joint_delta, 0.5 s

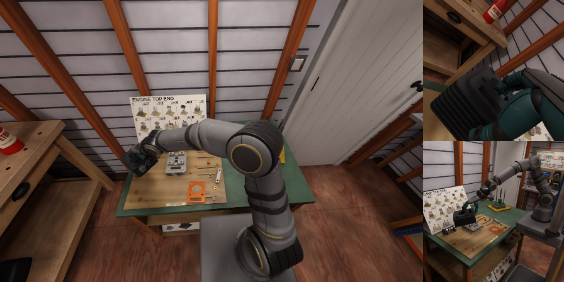R joints -17 27 38 101 -30 14 13, 393 421 210, 8 11 -99, 52 85 13, 51, tips 14 6 105, 17 70 105, 4 70 105. Torso joints 577. Base. Camera 18 156 745, 65 -4 -76, -6 -100 0

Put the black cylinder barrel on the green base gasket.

R365322253624392555863485t501535492i500483497m500488498
